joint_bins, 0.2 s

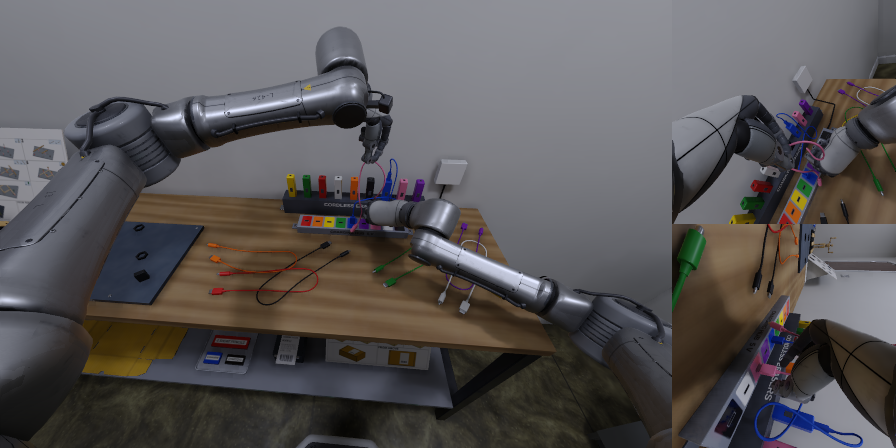R joints 43 43 -54 110 27 -38 -29, 718 -77 72, 82 1 -58, 1 100 3, 12, tips 15 30 134, 16 71 136, 7 45 76, -11 44 69. L joints 89 39 -63 103 69 -74 51, 674 -42 276, 0 0 -100, -83 56 0, 0, tips 19 -45 124, 19 -58 125, 7 -48 70, -11 -46 62. Torso joints 651. Base. Head 4 42. Camera 140 5 556, 74 6 -68, 7 -100 0

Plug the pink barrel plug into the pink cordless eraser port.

128 128 128 128 128 128 128 30 128 128 128 128 128 128 128 129 129 128 128 129 128 128 128 128 128 128 128 0 128 128 128 128 128 128 128 128 128 128 128 128 128 128 128 128 128 128
